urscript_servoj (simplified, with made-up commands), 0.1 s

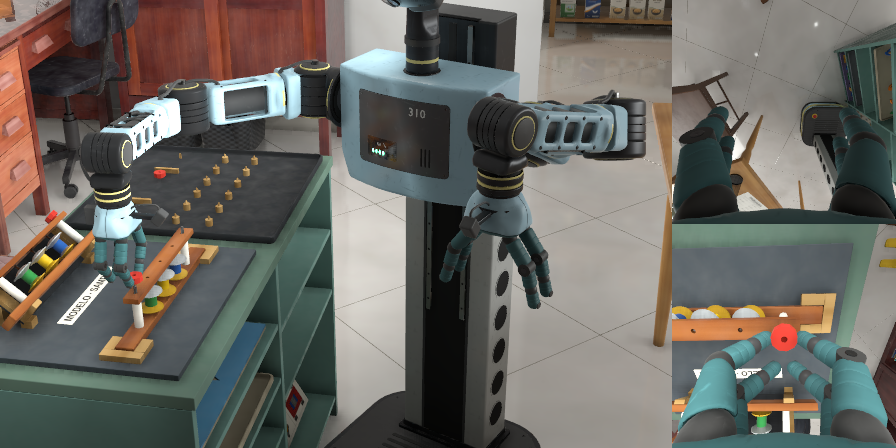R joints 92 32 -86 58 89 -96 3, 604 -252 131, -1 0 -100, 92 39 -1, 22, tips 19 -19 131, 19 19 131, -19 11 129, -19 -11 129. L joints 126 54 -111 68 -74 105 -77, 519 403 276, 0 0 -100, 0 -100 0, 112, tips 19 66 131, 19 -66 131, -19 -66 131, -19 66 131. Torso joints 603. Base. Camera 1622 954 947, -73 -54 -43, -59 81 -2
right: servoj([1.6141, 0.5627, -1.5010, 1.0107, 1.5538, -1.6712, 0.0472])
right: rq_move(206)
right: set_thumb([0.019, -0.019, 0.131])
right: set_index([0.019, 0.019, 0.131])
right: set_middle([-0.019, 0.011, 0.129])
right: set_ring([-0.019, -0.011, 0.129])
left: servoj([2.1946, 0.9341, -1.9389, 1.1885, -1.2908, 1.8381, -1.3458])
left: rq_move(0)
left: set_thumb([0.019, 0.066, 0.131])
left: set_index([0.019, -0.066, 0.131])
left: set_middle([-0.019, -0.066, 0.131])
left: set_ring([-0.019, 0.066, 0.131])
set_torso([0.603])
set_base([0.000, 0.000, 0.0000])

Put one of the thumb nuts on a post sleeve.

right: servoj([1.6110, 0.5688, -1.5023, 1.0263, 1.5473, -1.6621, 0.0453])
right: rq_move(240)
right: set_thumb([0.019, -0.014, 0.130])
right: set_index([0.019, 0.012, 0.129])
right: set_middle([-0.019, 0.013, 0.130])
right: set_ring([-0.019, -0.013, 0.130])
left: servoj([2.1938, 0.9335, -1.9389, 1.1870, -1.2904, 1.8381, -1.3465])
set_base([0.000, 0.000, 0.0001])
